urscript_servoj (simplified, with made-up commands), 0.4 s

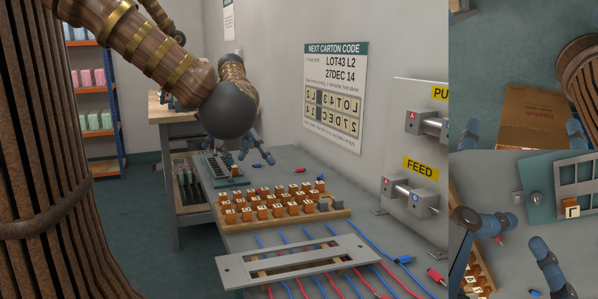R joints 9 48 -88 105 48 -101 46, 440 167 925, 1 0 -100, 70 71 1, 27, tips 0 -23 179, 145 0 158, 0 24 179, -142 0 161. L joints 107 119 -142 115 106 -34 143, 211 743 1023, 0 0 -100, 93 -38 0, 195, tips 0 110 179, 110 0 179, 0 -110 179, -110 0 179. Torso joints 476. Base. Camera 413 -862 1271, -1 96 -30, 100 -1 -5
right: servoj([0.1493, 0.8361, -1.5425, 1.8352, 0.8425, -1.7617, 0.8064])
right: rq_move(220)
right: set_thumb([0.000, -0.023, 0.179])
right: set_index([0.145, 0.000, 0.158])
right: set_middle([0.000, 0.024, 0.179])
right: set_ring([-0.142, 0.000, 0.161])
left: servoj([1.8637, 2.0816, -2.4778, 2.0018, 1.8500, -0.5939, 2.4930])
left: rq_move(0)
left: set_thumb([0.000, 0.110, 0.179])
left: set_index([0.110, 0.000, 0.179])
left: set_middle([0.000, -0.110, 0.179])
left: set_ring([-0.110, 0.000, 0.179])
set_torso([0.476])
set_base([0.000, 0.000, 0.0000])

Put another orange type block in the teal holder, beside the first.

right: servoj([0.4615, 0.9537, -1.7720, 2.0248, 0.9297, -1.6757, 0.2334])
right: rq_move(221)
right: set_thumb([0.000, -0.022, 0.179])
right: set_index([0.146, 0.000, 0.158])
right: set_middle([0.000, 0.023, 0.179])
right: set_ring([-0.147, 0.000, 0.157])
left: servoj([1.8627, 2.0780, -2.4795, 1.9978, 1.8486, -0.5935, 2.4922])
